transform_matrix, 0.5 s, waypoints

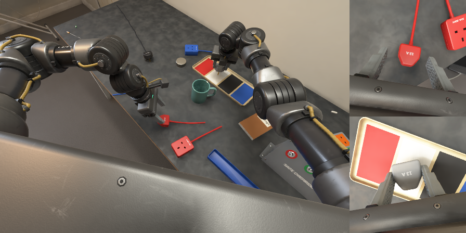R 740 -82 63, 28 -2 -96, -6 -100 0, 48. L 410 132 88, 8 -41 -91, -98 -20 0, 70. Base. Camera 114 14 628, 47 10 -88, 21 -98 0
right matrix: 0.958 -0.061 0.280 0.740 -0.059 -0.998 -0.016 -0.082 0.280 -0.001 -0.960 0.063; gripper: 0.048
left matrix: 0.177 -0.981 0.083 0.410 -0.892 -0.196 -0.407 0.132 0.416 -0.002 -0.910 0.088; gripper: 0.070
base: 0.000 0.000 0.000

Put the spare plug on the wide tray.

right matrix: 0.958 -0.062 0.280 0.740 -0.060 -0.998 -0.016 -0.082 0.281 -0.001 -0.960 0.064; gripper: 0.033
left matrix: 0.178 -0.981 0.079 0.400 -0.901 -0.195 -0.388 0.133 0.395 -0.002 -0.918 0.086
base: 0.000 0.000 0.001
